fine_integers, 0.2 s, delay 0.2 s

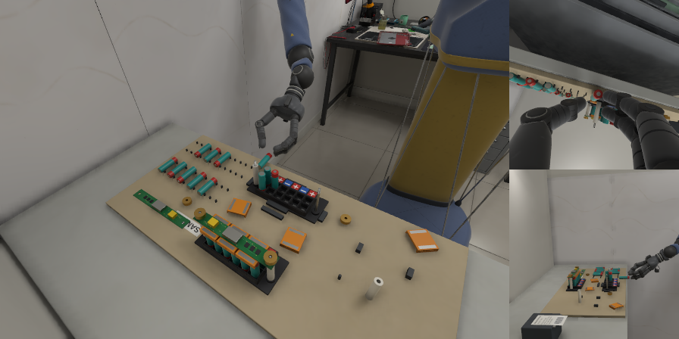R 571 -586 46, 88 -4 -48, -5 98 -17, 27, tips 0 -25 176, 15 24 178, -15 24 178. Base. Camera 1147 -312 529, -64 -37 -67, -46 88 -5
57142,-58574,4582,-1561,20655,-1426,2662,0,-2508,17610,1517,2398,17848,-1517,2409,17780,0,0,0

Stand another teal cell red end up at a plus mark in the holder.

57113,-58569,3740,519,18499,61,2670,0,-2490,17559,1517,2340,17791,-1517,2405,17727,-2,-1,3
